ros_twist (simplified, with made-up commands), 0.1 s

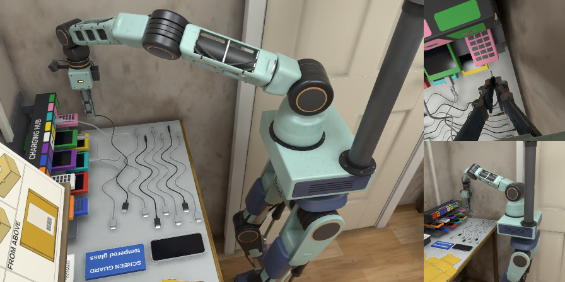R 607 -316 124, 0 0 -100, 0 -100 0, 7. Base. Camera 416 746 929, -15 -73 -67, -98 17 3

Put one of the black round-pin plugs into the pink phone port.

twist: {linear: {x: 0.029, y: 0.000, z: -0.025}, angular: {x: 0.00, y: -0.03, z: 0.06}}
gripper: {position: 0.000}
cmd_vel: {linear: {x: 0.000, y: 0.000}, angular: {z: 0.00}}
